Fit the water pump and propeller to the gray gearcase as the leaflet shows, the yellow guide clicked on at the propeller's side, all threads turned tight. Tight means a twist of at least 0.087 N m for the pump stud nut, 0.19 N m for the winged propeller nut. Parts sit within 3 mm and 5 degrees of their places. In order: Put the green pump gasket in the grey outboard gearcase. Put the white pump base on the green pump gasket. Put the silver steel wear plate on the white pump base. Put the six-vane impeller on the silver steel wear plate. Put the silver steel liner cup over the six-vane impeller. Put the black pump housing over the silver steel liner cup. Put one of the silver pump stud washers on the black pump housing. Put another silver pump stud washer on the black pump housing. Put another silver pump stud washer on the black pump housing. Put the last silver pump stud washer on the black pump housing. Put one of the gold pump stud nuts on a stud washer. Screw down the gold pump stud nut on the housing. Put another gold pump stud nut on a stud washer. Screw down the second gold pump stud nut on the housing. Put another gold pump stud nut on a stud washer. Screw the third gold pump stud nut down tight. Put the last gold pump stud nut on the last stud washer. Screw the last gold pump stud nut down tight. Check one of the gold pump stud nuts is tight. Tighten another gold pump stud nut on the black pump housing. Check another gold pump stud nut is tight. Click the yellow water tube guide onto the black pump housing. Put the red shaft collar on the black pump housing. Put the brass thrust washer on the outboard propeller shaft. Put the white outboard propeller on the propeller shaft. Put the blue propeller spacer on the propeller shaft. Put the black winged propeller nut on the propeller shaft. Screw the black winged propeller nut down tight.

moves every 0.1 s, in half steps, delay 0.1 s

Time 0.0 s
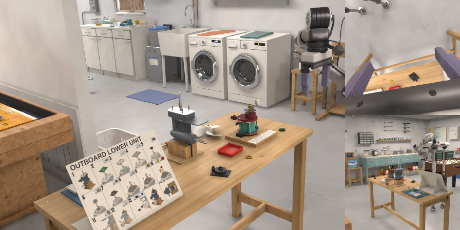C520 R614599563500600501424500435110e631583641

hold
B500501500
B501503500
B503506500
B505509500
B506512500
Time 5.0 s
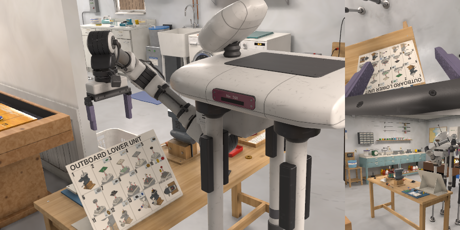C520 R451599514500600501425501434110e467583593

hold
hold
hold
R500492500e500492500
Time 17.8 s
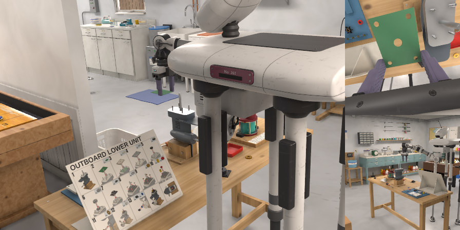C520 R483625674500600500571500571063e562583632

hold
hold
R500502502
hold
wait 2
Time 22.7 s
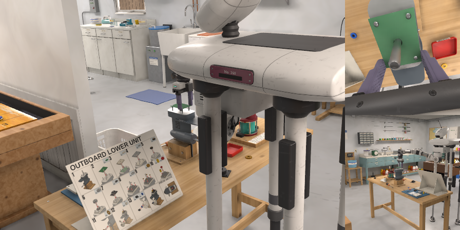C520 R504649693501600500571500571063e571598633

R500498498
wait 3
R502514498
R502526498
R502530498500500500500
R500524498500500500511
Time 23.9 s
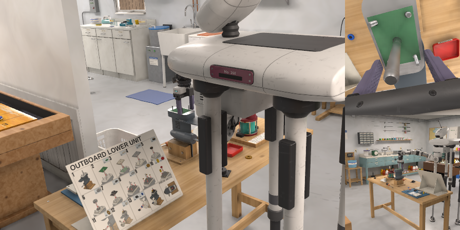C520 R504655693500600500571499571074e573600633

hold
hold
hold
R500486500
R498470500500500500505
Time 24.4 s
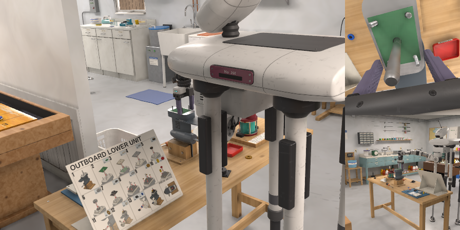C520 R504655693501600500571499571074e573600633

R493448495
R485432490
R474406484
R463386477
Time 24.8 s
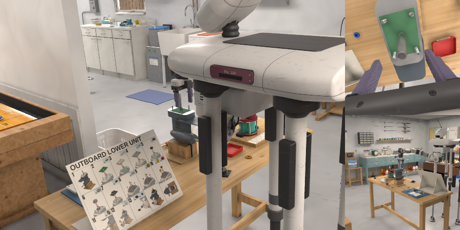C520 R502643691501600500571499571080e571595632

R452380469
R440392464
R417432453
R399474440
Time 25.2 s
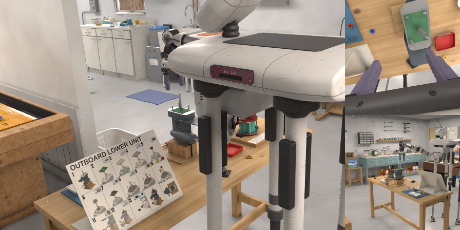C520 R491620685500600501571499571079e563584631

R392520435498502502500
R395550438
R401570440
R405578441
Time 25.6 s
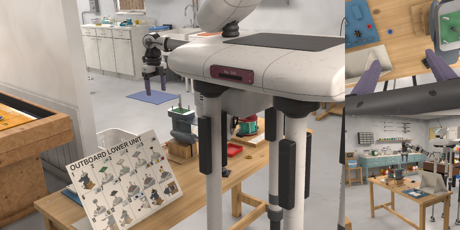C520 R467627670500600500571500570079e550583635

R409582444
R409582444
R409584444
R408582446
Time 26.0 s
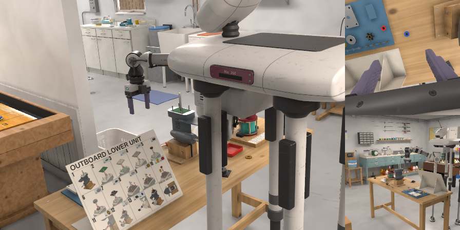C520 R451642660500600500571500570079e541587639

R410584446
R408582446
R409582444
R409582444
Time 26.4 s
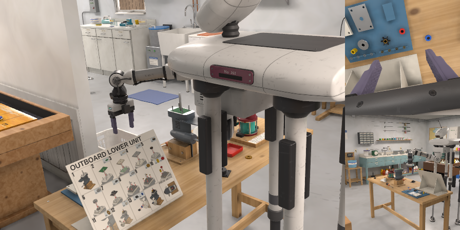C520 R432659648500600500571500570079e525594642

R410582446
R410582446
R408582446
R409584444
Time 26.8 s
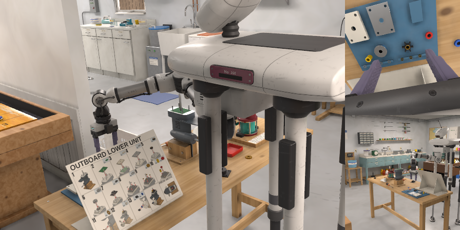C520 R413676637500600500572500570079e506603641

R409584444
R410582446
R416580451
R427576456500502500500
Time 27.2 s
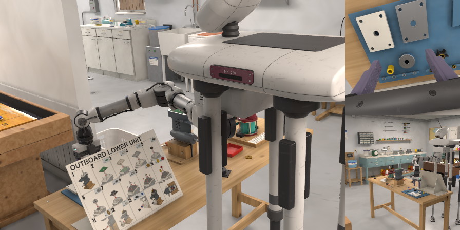C520 R395693625500600500571500570079e486614635

R448564469
R470550482
R489528494
hold
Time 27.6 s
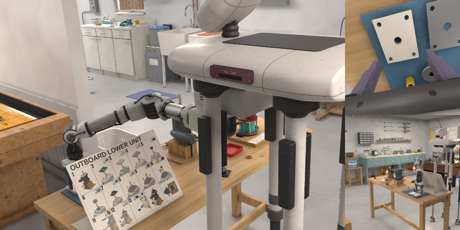C520 R385706619501600500572500569079e473623626

hold
hold
R502512498
R503522496
R503526496
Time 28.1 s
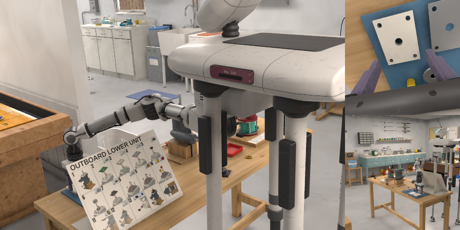C520 R385708619500600500572500569079e473625626

R500520498
R500512500
hold
hold
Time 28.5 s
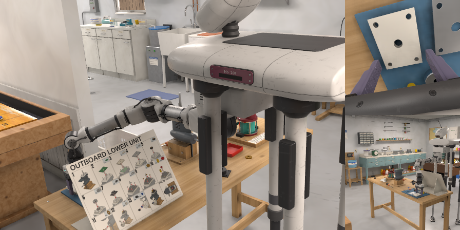C520 R386711618500600500572500569079e473627626

R500500500500500500496
hold
hold
R500500500500500500496
hold
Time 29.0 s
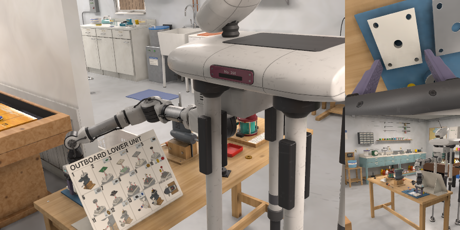C520 R386711618500600500572500569075e473627626

R500500500502500500496
hold
R500500500500500500496
hold
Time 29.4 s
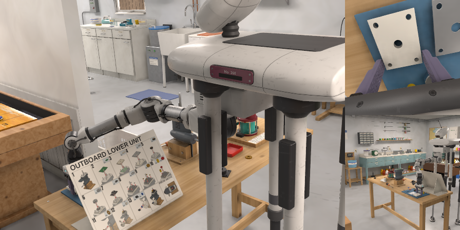C520 R386711618500600500572500569068e473627626

R500500500500500500496
hold
hold
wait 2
R509472505
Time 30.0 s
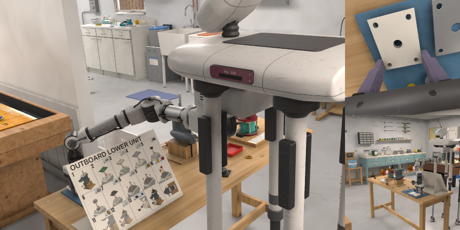C520 R386711618500600500572500569063e473627626

R524442515
R552420535
R580418549
R595420559498500500500
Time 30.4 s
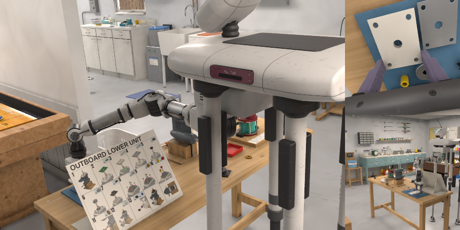C520 R391702622500600501572500569063e479620630

R599422561
R599422561
R601424562
R601424562
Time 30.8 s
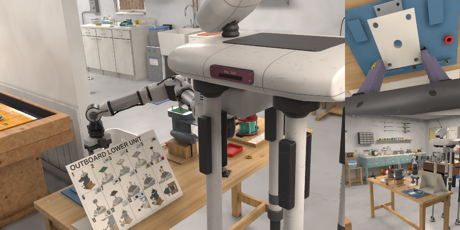C520 R410686634500600500572500569063e500609640

R601424562
R599422563500498500500e602466507
R599424563e597468501
R599426561
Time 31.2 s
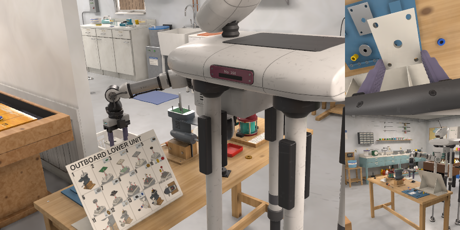C520 R433668649499600500571500570063e527598643

R599424561
R599424561
R599424561
R599426561
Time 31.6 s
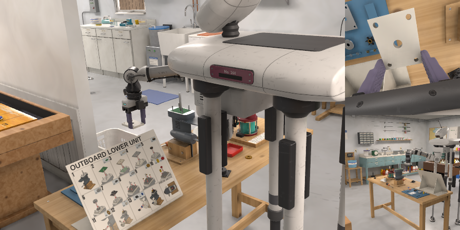C520 R451654660499600500571500570063e541592641

R599426561
R601428564
R601428564
R602432564500500498500
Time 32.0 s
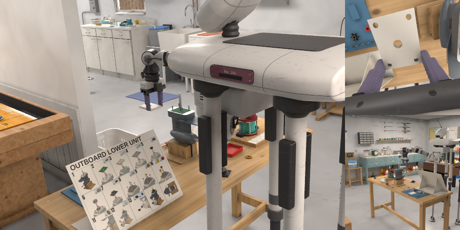C520 R471639673499600500571501570063e555587636

R604438564
R604458564
R597480559
R573506544
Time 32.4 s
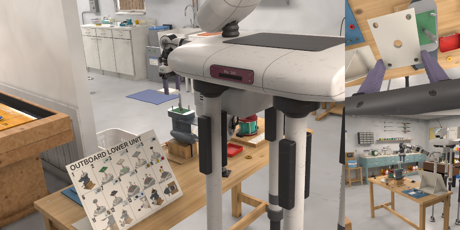C520 R495626688500600500571500570063e565585631

R545522528
R519520513
hold
R500500500
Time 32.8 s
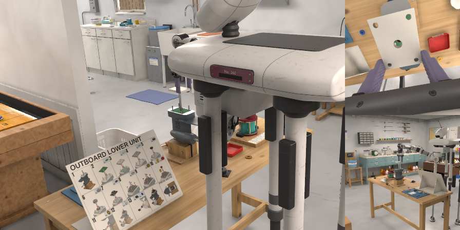C520 R503629693500600499571500570063e568587631

hold
R500502500
R500508500
R500514500
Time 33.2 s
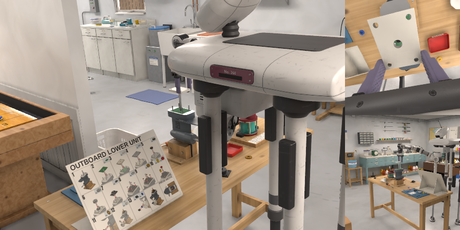C520 R503629693500600500571500570063e568587631

R500518500
R500516500
hold
R500502500
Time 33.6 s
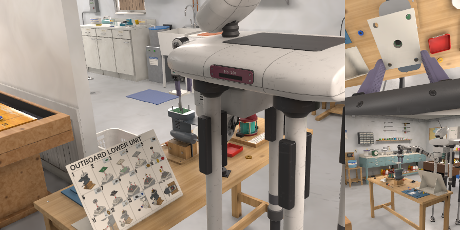C520 R503633693500600500571500570063e568588631

hold
hold
R500516500
R500534500
R500548500
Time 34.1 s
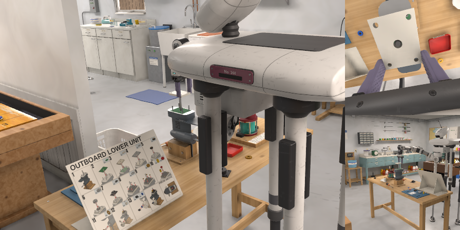C520 R503635693500600500571500570063e569589631

R500548500
R500540500
R500528500
hold
